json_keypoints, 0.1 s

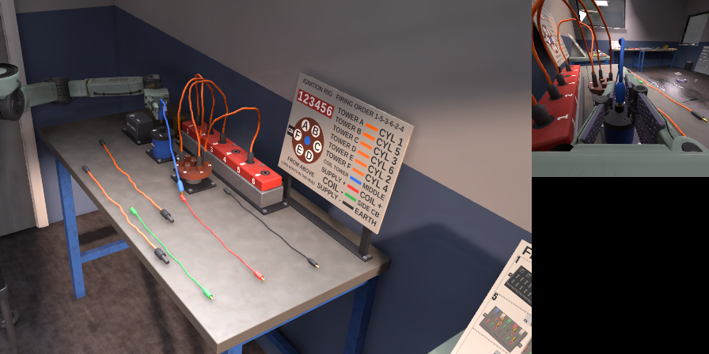R 698 -150 154, -25 -97 -1, -97 25 1, 14. Base. Camera 76 -1790 909, 47 73 -50, 86 -51 7
{"arm": {"points": [728.8, -33.5, 155.5, 715.1, -153.9, 154.1, 681.9, -145.3, 154.4]}, "base": [0.0, 0.0, 0.000]}

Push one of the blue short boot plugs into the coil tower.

{"arm": {"points": [725.1, -49.9, 154.8, 704.8, -168.5, 153.2, 685.1, -163.4, 153.3]}, "base": [0.0, -0.1, 0.000]}
